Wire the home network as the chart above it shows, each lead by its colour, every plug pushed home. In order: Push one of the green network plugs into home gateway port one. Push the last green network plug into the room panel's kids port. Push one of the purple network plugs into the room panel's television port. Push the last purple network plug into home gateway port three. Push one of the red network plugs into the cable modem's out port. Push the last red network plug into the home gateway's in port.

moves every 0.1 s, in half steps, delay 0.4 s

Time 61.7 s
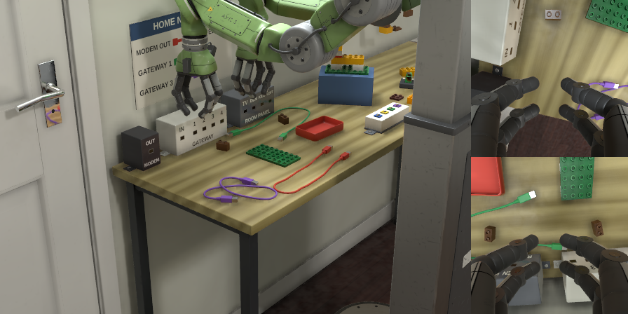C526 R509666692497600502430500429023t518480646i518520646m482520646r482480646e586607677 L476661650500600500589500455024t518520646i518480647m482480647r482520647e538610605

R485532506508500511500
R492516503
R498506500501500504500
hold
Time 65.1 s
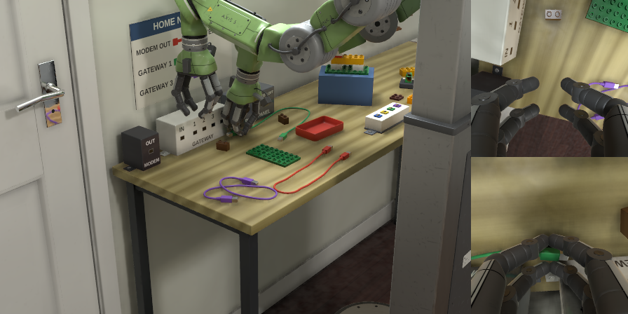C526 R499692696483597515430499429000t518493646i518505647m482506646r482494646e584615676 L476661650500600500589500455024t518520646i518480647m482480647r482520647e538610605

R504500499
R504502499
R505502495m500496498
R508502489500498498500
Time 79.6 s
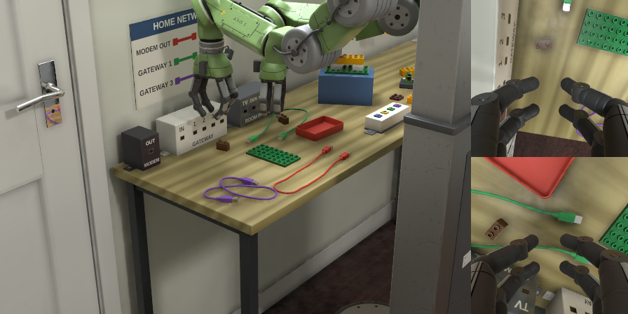C526 R524678700498600501493501400024t518480647i518520647m482520647r482480646e599610676 L489668664500600499585500448024t518520646i518480647m482480647r482520647e539612608

R552490549500420498500 L563530568502512500500
R559490544502424498500 L550524553502508500500
R553492531502442500500 L529514532502506500500
R539494516500460500500 L514506514
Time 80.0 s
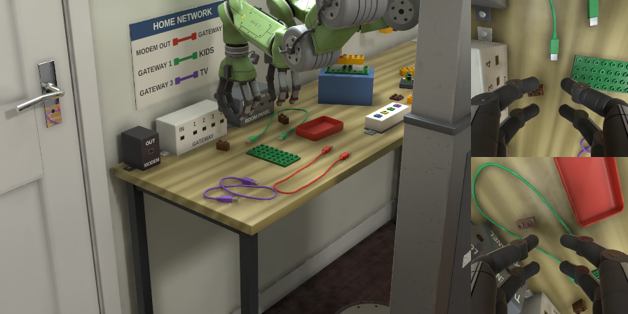C526 R531675708499600500541501409024t518480647i518520647m482520647r482480646e602608677 L501675679500600499580500441024t518520646i518480647m482480647r482520647e539613612

R521496505500480498500
R508498501
Re500486500
hold
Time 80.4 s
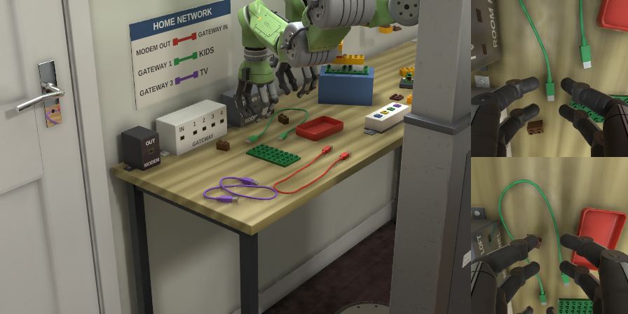C526 R542673718499600500582501443024t518480647i518520647m482520647r482480646e608605675 L512680691499600499576500435024t518520646i518480647m482480647r482520647e539613619

hold
hold
hold
R500498498 L502498498
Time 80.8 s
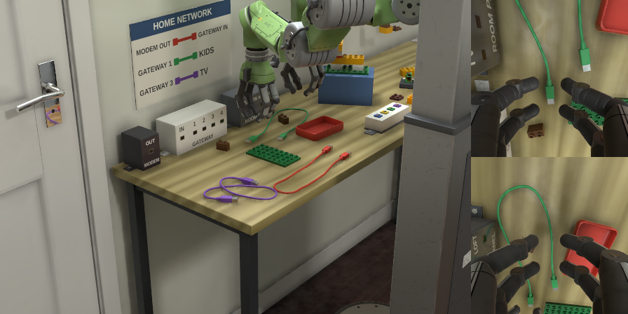C526 R544673718500600500585500447024t518480647i518520647m482520647r482480646e608604676 L512680691500600500576500435024t518520646i518480647m482480647r482520647e539613619

R499498496 L501496496
hold
hold
hold
L500516500500496500500
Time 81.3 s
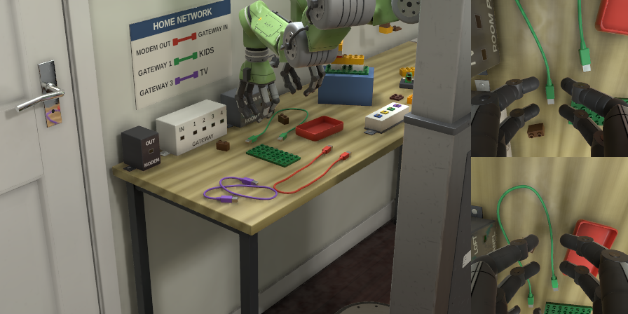C526 R544673718500600500585499447024t518480647i518520647m482520647r482480646e607604676 L512680691500600500576500435024t518520646i518480647m482480647r482520647e539613619

L498532500500492500500
L500546498500488500500
L502552498502486500500
L502548498502490500500e498516502
Re500494500 L500536498502494500500e498514502
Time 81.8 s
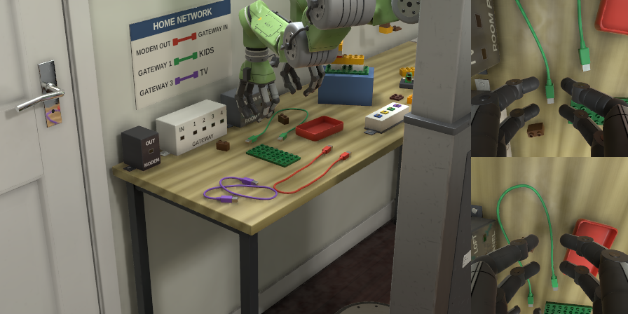C526 R544673718500600500585499447024t518480647i518520647m482520647r482480646e608604675 L512682691500600500577500436024t518520646i518480647m482480647r482520647e539614619

L500522498e498510502
L502510498
L502504498
hold
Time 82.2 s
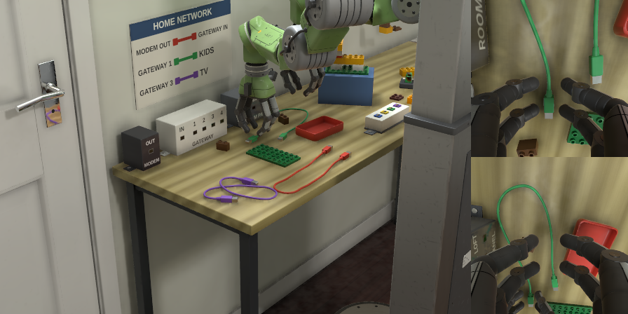C526 R544673718500600500585499447024t518480647i518520647m482520647r482480646e608604675 L512692691500600500582500442024t518520646i518480647m482480647r482520647e539617620

hold
L502500500t500495500i500505500m500505500r500495500
hold
Lt500495500i500505500m500505500r500494500
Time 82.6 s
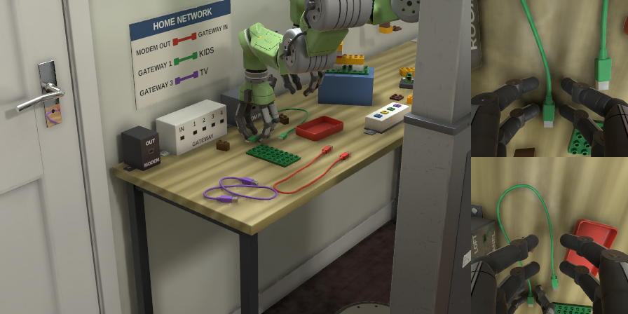C526 R544673718500600500585499447024t518480647i518520647m482520647r482480646e608604675 L512694691500600500582500443024t518520646i518480647m482480647r482520647e539617620

Lt500495500i500505500m500505500r500494500
Lt500495500i500505500m500505500r500494500
Lt500495500i500505500m500502500r500497500
Lt500495500i500505500m500500499r500499499
Lt500495500i500505500m500500499
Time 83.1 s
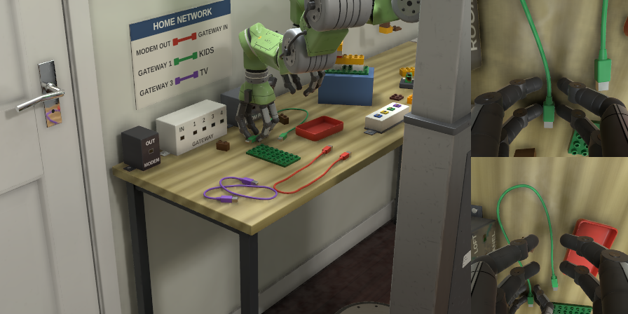C526 R544673718500600500585499447024t518480647i518520647m482520647r482480646e607604676 L512694691500600500582500443013t518515646i518485647m482485647r482515647e539617620

Lt500495500i500505500
Lt500495500i500506500
Lt500494499i500507499
Lt500491496i500512495m500510497r500490497
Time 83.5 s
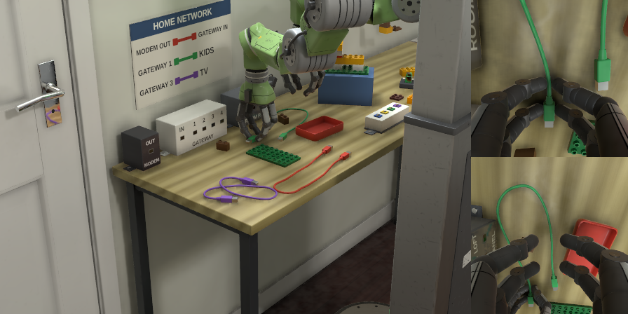C526 R544673718500600500585499447024t518480647i518520647m482520647r482480646e607604676 L512694691500600500582500443001t518508647i518491647m482485647r482514647e539617620

Lt500477487i500531481m500530485r500470485
Lt500466476i500545464m500544470r500456470
Lt500463473i500548458m500546465r500454464
Lt500464473
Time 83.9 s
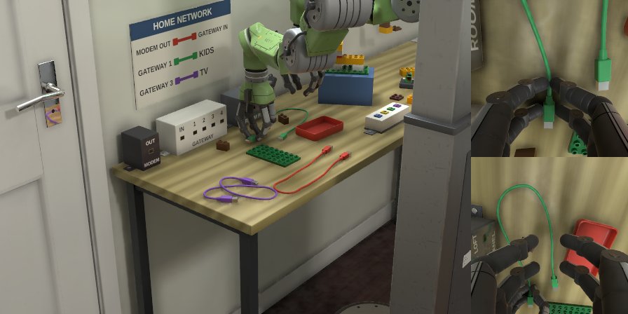C526 R544673718500600500585499447024t518480647i518520647m482520647r482480646e607604676 L512694691500600501582500443000t518507648i518492648m482485647r482514647e539617620

Lr500455465
Li500547460
hold
hold
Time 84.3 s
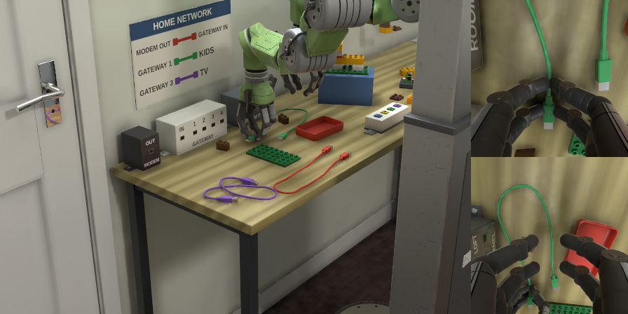C526 R544673718500600500585499447024t518480647i518520647m482520647r482480646e607604676 L512694691500600501582500443000t518506647i518493647m482488646r482511646e539617620

L502492498
L499482496
L491468491500506500500
L479458483500512500500
L464458465500522500500
L449458453500532500500
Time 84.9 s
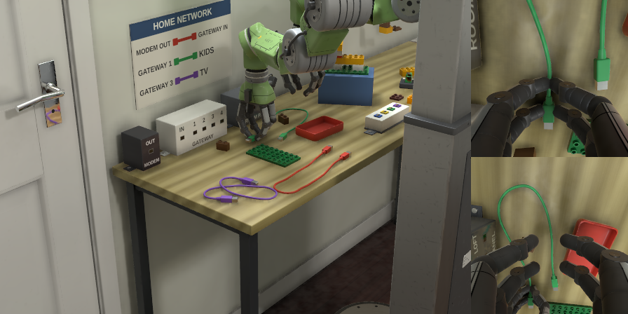C526 R544673718500600500585499447024t518480647i518520647m482520647r482480646e608604675 L512693690500600500582500443000t518506647i518494647m482488646r482511646e539617619

L439464444498538500500
L439466446498538500500
L453476456500530500500
L468482472500520502500
